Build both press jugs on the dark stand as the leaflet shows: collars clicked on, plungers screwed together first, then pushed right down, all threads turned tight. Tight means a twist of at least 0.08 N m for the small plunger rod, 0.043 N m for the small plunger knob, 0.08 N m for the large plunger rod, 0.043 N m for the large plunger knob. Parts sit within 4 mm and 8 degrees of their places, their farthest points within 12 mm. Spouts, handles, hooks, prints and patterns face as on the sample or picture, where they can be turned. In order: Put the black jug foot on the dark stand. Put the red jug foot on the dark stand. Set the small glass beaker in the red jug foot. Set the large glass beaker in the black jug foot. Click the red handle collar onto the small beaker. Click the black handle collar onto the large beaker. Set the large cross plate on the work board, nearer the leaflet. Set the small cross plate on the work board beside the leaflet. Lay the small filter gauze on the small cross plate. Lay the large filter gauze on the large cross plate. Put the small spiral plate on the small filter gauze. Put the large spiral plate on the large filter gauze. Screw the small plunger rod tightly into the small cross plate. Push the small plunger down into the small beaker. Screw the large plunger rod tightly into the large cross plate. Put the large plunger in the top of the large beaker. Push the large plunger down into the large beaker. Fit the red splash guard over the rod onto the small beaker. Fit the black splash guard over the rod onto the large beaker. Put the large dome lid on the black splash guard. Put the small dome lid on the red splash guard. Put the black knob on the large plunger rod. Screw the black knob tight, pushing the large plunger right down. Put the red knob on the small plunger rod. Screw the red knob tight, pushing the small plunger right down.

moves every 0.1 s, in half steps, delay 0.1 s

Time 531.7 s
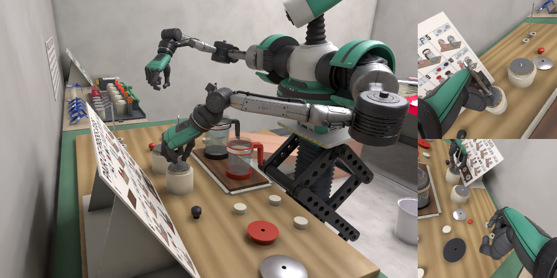C521 R457559532500600499454499411011t517528606i517566608m507543574r490540566l478539560e517533617 L481588439503595531600499494008t516464624i524441625m507441625r490457556l478458551e585544395

L494506502500598500500
L494508502503600500500
L497506503503592500500t500482493
L497502503500578500500i498509497
L500498503500538500500t500481493
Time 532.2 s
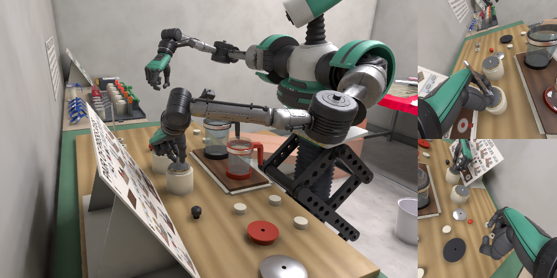C521 R456559533500600499454500411011t517528606i517566608m507543574r490540566l478539560e517533617 L481588439525595519561500421008t516464624i523441625m506441624r490457556l478458551e564547408

L503492500500482500500t500481492m500510495e522496476
L506490495498436501500m500511495e576502429
L509490495498406501500e605502417
L507494499501396502500e603496430
L504494502501400502500
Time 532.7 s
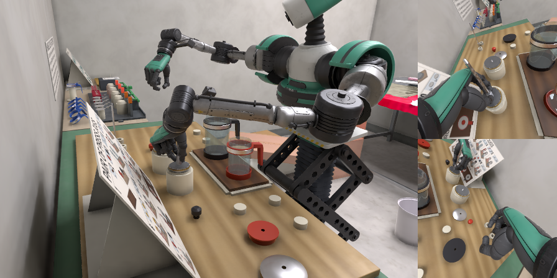C521 R456559532500600499454500411011t517528606i517566608m507543574r490540566l478539560e517533617 L481587438521595523577498437007t515463623i523441625m507441625r490457556l478458551e571546402

L504496502501406502500
L504496502501410502500
L504496502503412500500e522508492
L504498502502410499500e499534506
L506500501500400500500
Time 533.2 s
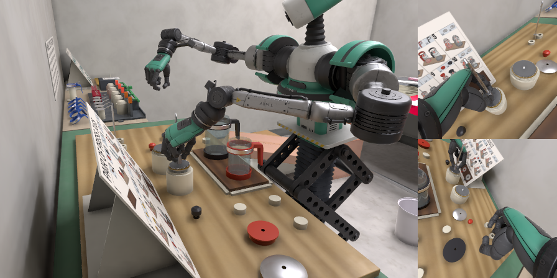C521 R456559533500600499454499411011t517528606i517566608m507543574r490540566l478539560e517533617 L481586439496595531599499517007t515463623i523441625m507441625r490457556l478458551e586543394

L504498505498392501500
L502500506500388500500
L501502507500392500500
L502508506499408498500
L501510504499444498500
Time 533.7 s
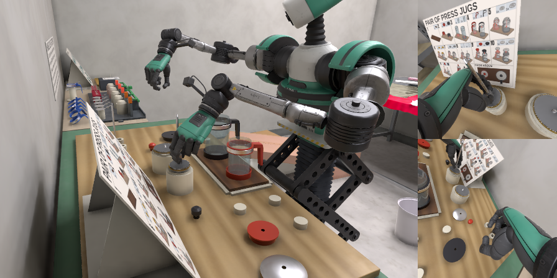C521 R456559533500600499454500411011t517528606i517566608m507543574r490540566l478539560e517533617 L481587439472595515544499590007t515463623i523441625m507441625r490457556l478458551e573550402

L502510499499502498500
L502508493500554497500
L502506490500590497500
L499506490500606497500
L496506493500608497500
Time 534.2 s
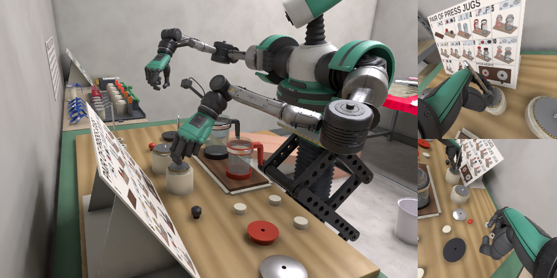C521 R456559533500600499454499411011t517528606i517566608m507543574r490540566l478539560e517533617 L481588440474595517555500584008t515464623i523441625m507441625r490457556l478458551e576551401

L495506494500604497500i499510496
L495506497500598500500e524488488
L496504498501594502500t502480493
L494504499501592502500
L496506501503592500500
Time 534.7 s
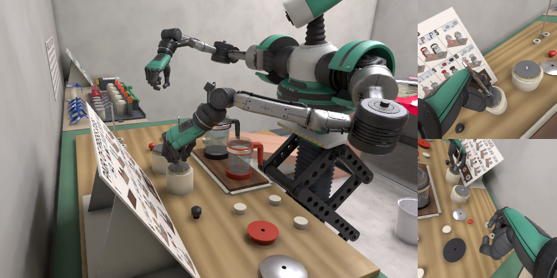C521 R456559533500600499454499411011t517528606i517566608m507543574r490540566l478539560e517533617 L481588439499595531600499507007t515464623i524442625m507441625r490457556l478458551e586548395

L496506501502594499500
L494506502500602500500t502482493i498508497
L495508504500606500500
L495508504503594500500t501484494
L497508503502574499500i498508497m499510495
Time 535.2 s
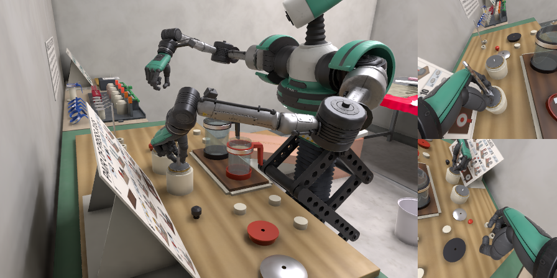C521 R456559533500600499454499411011t517528606i517566608m507543574r490540566l478539560e517533617 L481588439523595520569499427007t516464624i524442625m507441625r490457556l478458551e567550406

L498508501500542500500
Lt500482493
Lt500481493m499510495
Lt500479492i498509497m499511495
L500506500502494499500i498510496
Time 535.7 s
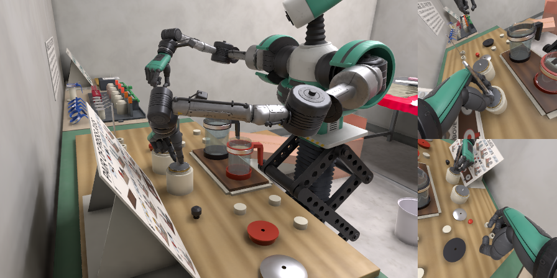C521 R457559533500600499454499411011t517528606i517566608m507543574r490540566l478539560e517533617 L481588439528595512541499409008t516464624i524442625m506441624r490457556l478458551e556547417

L502498499502470499500e536508462
R499500498 L503490500500442500500
L506490498500416500500
L509492498501398502500
L508494501503396500500t502481493i498509497e598496439
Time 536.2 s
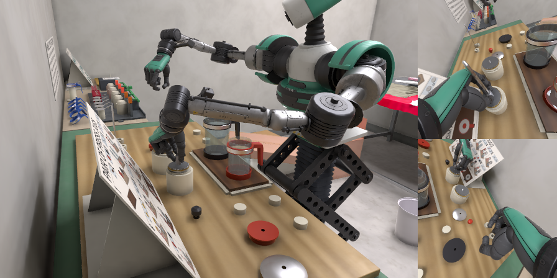C521 R456559532500600499454500411011t517528606i517566608m507543574r490540566l478539560e517533617 L480587439522595521572498431007t515463624i524442625m506441625r490457556l478458551e568549405

L507494502503402500500
L504498502501408502500t501482494
L504498502501410502500e534508487
L504498502502408499500t501484494i498509497m500510495e508530504
L504500502502402499500t501486494i499508497
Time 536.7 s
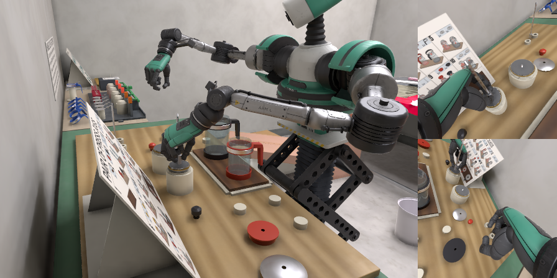C521 R456559532500600499454500411011t517528606i517566608m507543574r490540566l478539560e517533617 L481587439497595531599499512007t515464624i524441625m506441625r490457556l478458551e586548395

L505498503500394500500t500487495i499507497m500509496
L504500505498390501500t500488496
L504502507500392500500t501484494i498508497e415508548
L501506507499406498500t501482493i498509497m500510495e419504552
L501508504497434497500t501480493m500511495
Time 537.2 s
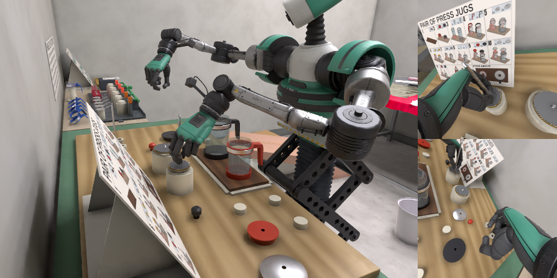C521 R456559532500600499454500411011t517528606i517566608m507543574r490540566l478539560e517533617 L482587440472595516549499587008t515464624i524442625m506441625r490457556l478458551e575554402

L501510502499490498500
L502510496500544497500
L502506490500584497500t501482493
L499506490500604497500t501484494i498508497m499510495
L496506493500610497500t501485495m499509496
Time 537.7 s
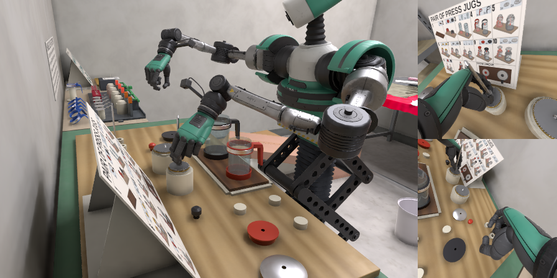C521 R456559533500600499454499411011t517528606i517566608m507543574r490540566l478539560e517533617 L481588440473595517553500585008t515464624i524442625m507441625r490457556l478458551e576554402

L495506494499606498500t500486495i498507498
L495506497500602500500
L496506498501598502500t501485495
L494506499501596502500
L496506501500594500500
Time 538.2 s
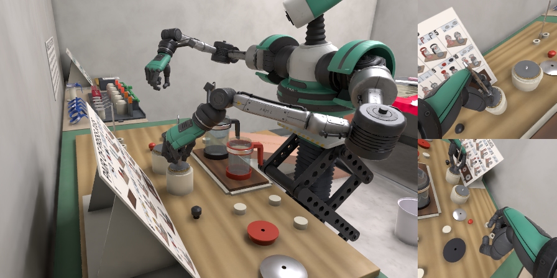C521 R456559532500600499454499411011t517528606i517566608m507543574r490540566l478539560e517533617 L481588439499595531600499506008t515464624i523441625m506441625r490457556l478458551e586552396

L497506503502596499500t500486495m499508496
L495508504502604499500
L495508504502608499500
L497504503500596500500
L498502501500568500500t500484494i499508497m500509496
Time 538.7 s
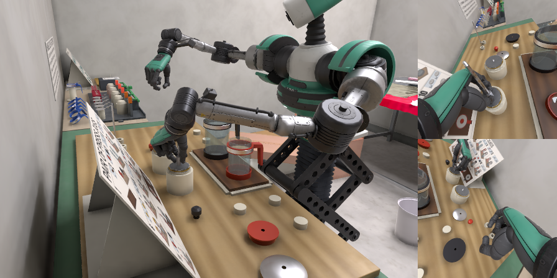C521 R456559532500600499454499411011t517528606i517566608m507543574r490540566l478539560e517533617 L481588439524595520567499426008t516464624i523442625m506441624r490457556l478458551e566552408

L501496502500510500500t500483494e490488506
L504490499500456500500e551510449
L509490495501418502500e594522422
L507492496501398502500e609520425
L507494499503396500500e599502438
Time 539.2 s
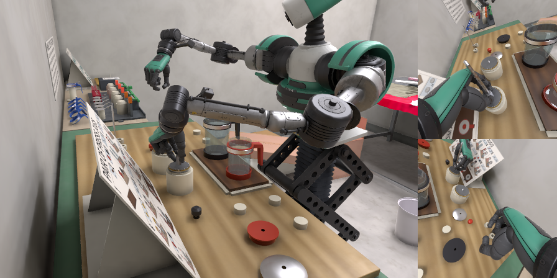C521 R456559532500600499454500411011t517528606i517566608m507543574r490540566l478539560e517533617 L481587439523595520570498429008t515464624i524442625m506441625r490457556l478458551e568551406

L505496503503402500500t501485495
L504496502501406502500e558496473
L504498502501406502500e535522492
L506500501502404499500e509540508
L506498501500398500500i498507497m500508496
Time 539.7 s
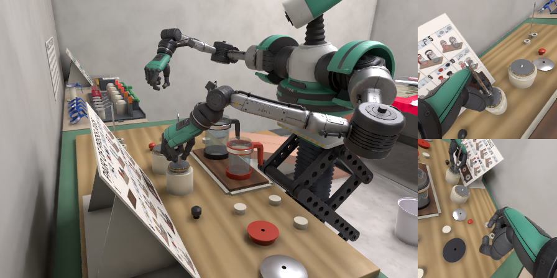C521 R456559532500600499454499411011t517528606i517566608m507543574r490540566l478539560e517533617 L481587439497595531599499511008t515464624i524442625m506441625r490457556l478458551e586552396

L504498505500392500500t501486495
L504500507500388500500
L504502507500392500500t501484494i499508497m499509496
L502506506499406498500t501483494
L501510504497438497500i499509497m500510496
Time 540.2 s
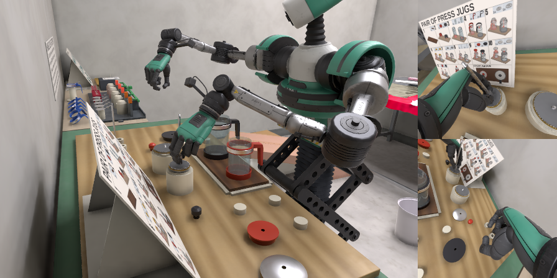C521 R456559532500600499454500411011t517528606i517566608m507543574r490540566l478539560e517533617 L481587439472595516548499588008t515464624i523441625m506441625r490457556l478458551e575560404

L501510502497496497500m500510495
L502508496500550497500
L501508492500586497500
L498506491500606497500t501484494i498508497m500509496
L496506493500612497500
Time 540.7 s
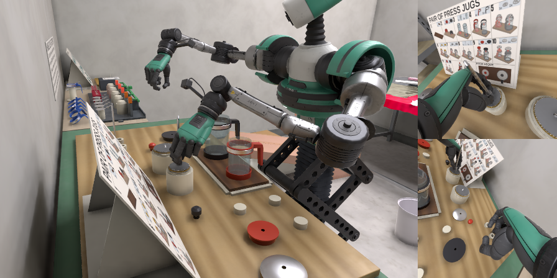C521 R456559533500600499454499411011t517528606i517566608m507543574r490540566l478539560e517533617 L481588440474595517555500584007t516464624i524442625m506441624r490457556l478458551e576561404

L495506494502610499500
L495506497500604500500
L494506499501600502500
L496506501501600502500t501482494
L495506504502600499500
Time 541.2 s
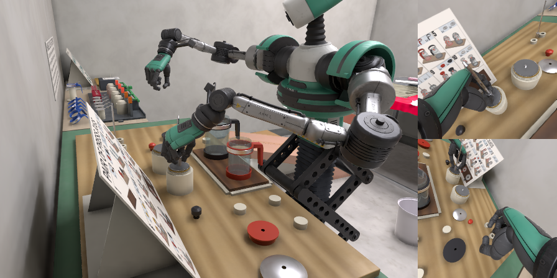C521 R456559532500600499454499411011t517528606i517566608m507543574r490540566l478539560e517533617 L481588439500595531600499502008t516464624i524442625m507441624r490457556l478458551e585557398

L495506504502604499500
L495508504502610499500
L497508505501604502500t500484494
L497508505501588502500e405454574
L498508504502560499500e432456559
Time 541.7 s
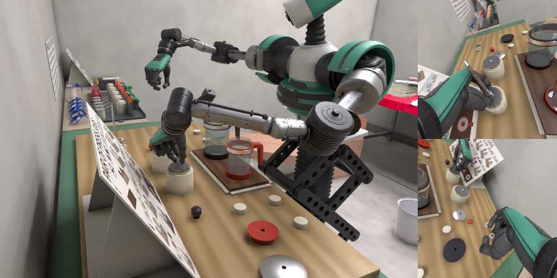C521 R456559532500600499454500411011t517528606i517566608m507543574r490540566l478539560e517533617 L481588439525595519562499421008t516464624i524442625m507441624r490457556l478458551e563554411

L500508503500528500500
L500508500500510500500
Lt500482493m499509496
hold
hold
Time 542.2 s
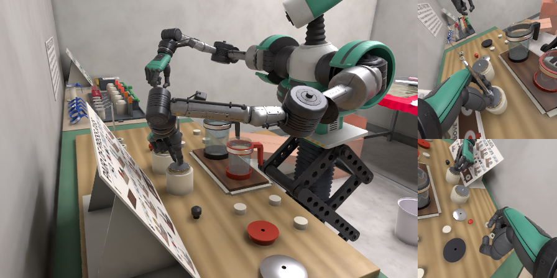C521 R457559532500600499454499411011t517528606i517566608m507543574r490540566l478539560e517533617 L480588438529595511538500408008t516464624i524442625m507441624r490457556l478458551e554548419

L503498500500472500500t501481493i498509497m499510496
L504490499500442500500
L507490496502416499500m499511495
L509492498502400499500
L508494501501396502500t501484494m500510495e601508437
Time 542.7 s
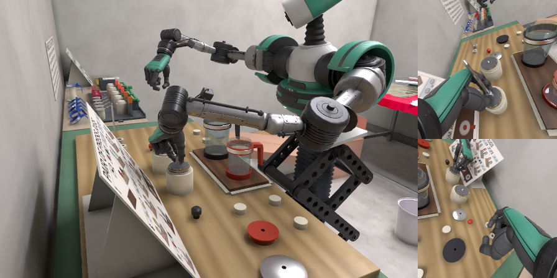C521 R456559532500600499454500411011t517528606i517566608m507543574r490540566l478539560e517533617 L480587438523595520569499428007t515463624i524441625m506441625r490457556l478458551e567553408

L507494502501398502500t501485495i498509497
L505498503503402500500i498508497m500509496e561500470
L505500503503404500500t501486495e536526493
L504498502500400500500t501486495m499508496e509536508
L504496502500392500500i499507497
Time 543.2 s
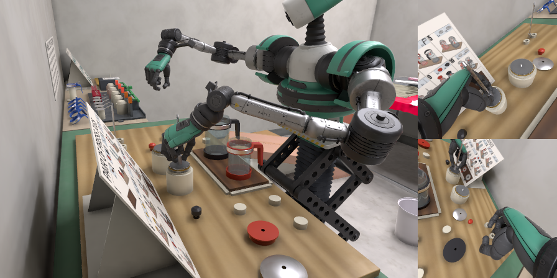C521 R456559532500600499454500411011t517528606i517566608m507543574r490540566l478539560e517533617 L482587439498595531599499511008t515464624i524442625m507441625r490457556l478458551e586556397

L505498506500388500500
L504500507500388500500e430512541
L502502509500394500500t502485495i498508497m500509496e420506551
L499506506499412498500t502484494e426508554
L501508504499450498500
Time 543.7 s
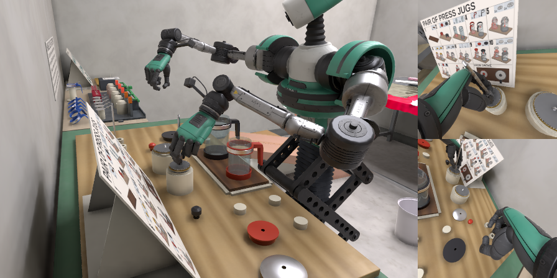C521 R456559532500600499454500411011t517528606i517566608m507543574r490540566l478539560e517533617 L481587440472595515546499589007t515464624i524442625m506441625r490457556l478458551e574561405

L503510500497508497500
L501508494500558497500
L499506490500592497500
L498506491500608497500t501482493i498509497
L496506493500612497500t500481493m499509496
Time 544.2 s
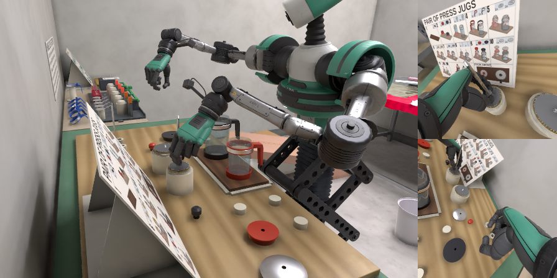C521 R457559532500600499454499411011t517528606i517566608m507543574r490540566l478539560e517533617 L481588440475595519560500580008t516464624i524442625m506442624r490457556l478458551e578561403

L495506497502610499500
L495506497501604502500
L496506498501600502500
L494506499500602500500
L494506502500604500500
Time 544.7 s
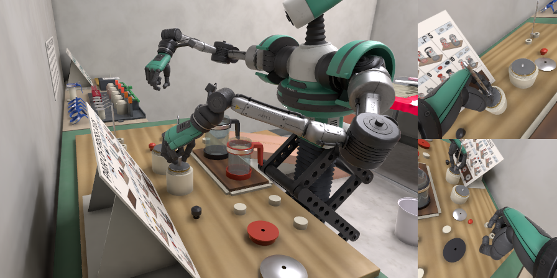C521 R456559532500600499454499411011t517528606i517566608m507543574r490540566l478539560e517533617 L481588439502595531600499496007t516464624i523442625m505441624r490457556l478458551e585558398

L494508502502606499500
L495508504502608499500
L495506504501598502500
L497504503501582502500
L500498503500534500500
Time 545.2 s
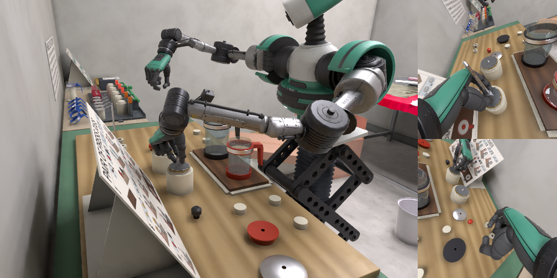C521 R456559532500600499454500411011t517528606i517566608m507543574r490540566l478539560e517533617 L481588439526595517557500418007t516464624i523442625m505442624r490457556l478458551e561553412

L503492500499476498500
L505490496500430500500e580530430
L507492496501402502500t500483494e605530420
L510494499503394500500e608520430
L508494501501394502500t500485495
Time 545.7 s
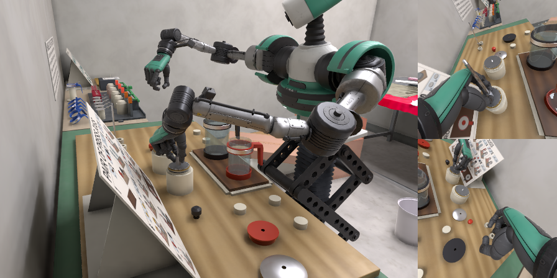C521 R456559532500600499454500411011t517528606i517566608m507543574r490540566l478539560e517533617 L481587438521595523577499436007t515463624i523441625m505441625r490457556l478458551e570555406

L505496503501398502500
L503496503503400500500i499508497m501509496e546506480
L504498502502400499500t501486495m501508496
L505500503500396500500
L505498503500392500500t501487495i498507497
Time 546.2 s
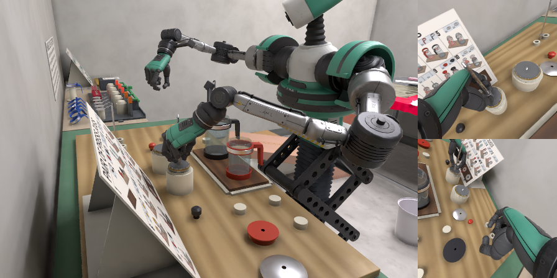C521 R456559532500600499454500411011t517528606i517566608m507543574r490540566l478539560e517533617 L481587439493595530597499524008t515464624i524442625m506441625r490457556l478458551e586557397

L505498506500390500500m499508497
L504500507500390500500m499507497
L501506507499406498500t501484494i499508497m499508496
L501510507499434498500t502481493i499509496m500510495
L501510502499490498500t502480493i498510496e491498508
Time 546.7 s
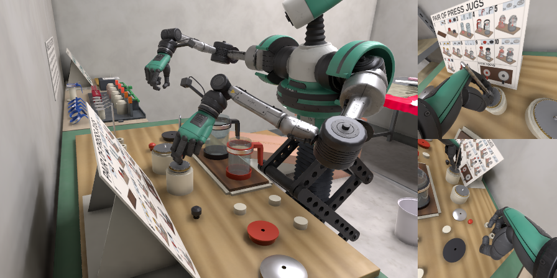C521 R456559532500600499454500411011t517528606i517566608m507543574r490540566l478539560e517533617 L481587439470595512537500593008t514464624i523442625m506441625r490457556l478458551e572562407

L502508496500544497500t502480492m500511495
L501506492500584497500t502479492i498510496
L498506491500604497500
L496506493499612498500
L495506494499610498500
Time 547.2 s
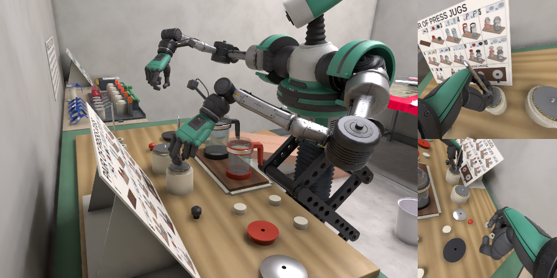C521 R457559532500600499454499411011t517528606i517566608m507543574r490540566l478539560e517533617 L481588439478595522571499571008t515464624i523442624m507441624r490457556l478458551e581560401

L495506497500606500500e517474483
L494506499502602499500
L494506499502600499500
L496506501501600502500
L496506501501602502500
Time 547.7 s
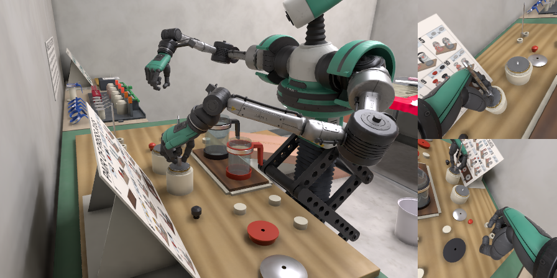C521 R456559532500600499454499411011t517528606i517566608m507543574r490540566l478539560e517533617 L481588439506595530599499484008t515464624i524442624m507441624r490457556l478458551e583556399

L494506502502606499500
L495508504502602499500t502481493i498509497
L495508504502590499500e402456579
L497508503500566500500e426454567
L500508500500536500500e462474539
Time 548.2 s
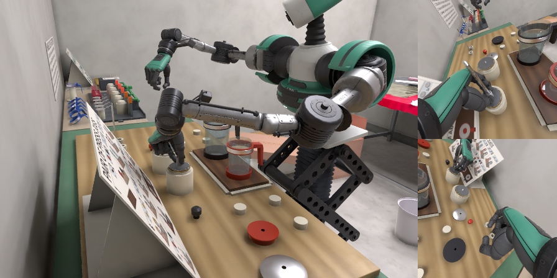C521 R456559532500600499454500411011t517528606i517566608m507543574r490540566l478539560e517533617 L481588439528595515550499413008t516464624i524442625m507441624r490457556l478458551e559551414

hold
Lm499510496
hold
L502504499500492500500
L502496499500470500500
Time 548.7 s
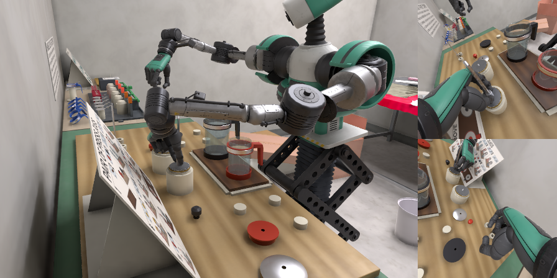C521 R456559532500600499454499411011t517528606i517566608m507543574r490540566l478539560e517533617 L480588439529595511536499407008t516464624i524442625m507441624r490457556l478458551e554547419

L503492497500444500500
L504492499501422502500
L507492499503408500500t501483494i498509497m499509496
L507494499503402500500t501484495e596508438
L506496501501402502500
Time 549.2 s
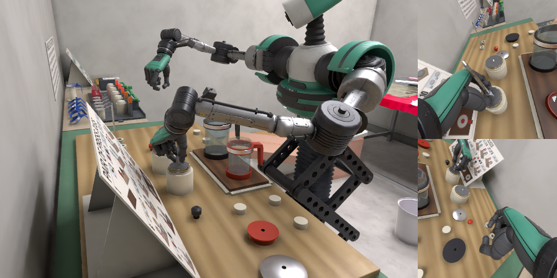C521 R456559532500600499454500411011t517528606i517566608m507543574r490540566l478539560e517533617 L481588439520595524579499439008t515464624i523441625m506441625r490457556l478458551e571554404

L507496502501404502500t501485495i499508497
L505496503503406500500t501488495i499507497m500508496
L504498502502408499500t501489496m500507497
L504498502500406500500t501490497i499506498
L504496502500404500500t501486495i498507497m500507496
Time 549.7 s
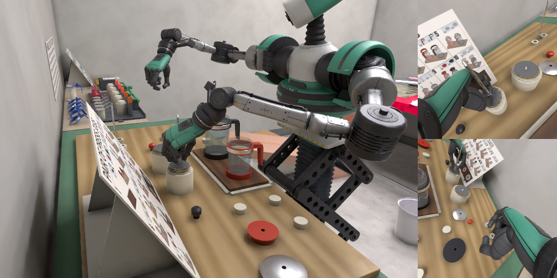C521 R456559532500600499454500411011t517528606i517566608m507543574r490540566l478539560e517533617 L481587439494595530598499521008t515464624i524442625m506441625r490457556l478458551e586552396

L504498505500402500500t501483494i498508497m500509496
L504500507500400500500e431512539
L504502507500404500500t502482493i499509497e422514550
L502506506499418498500m499510495e427512550
L501510504499444498500
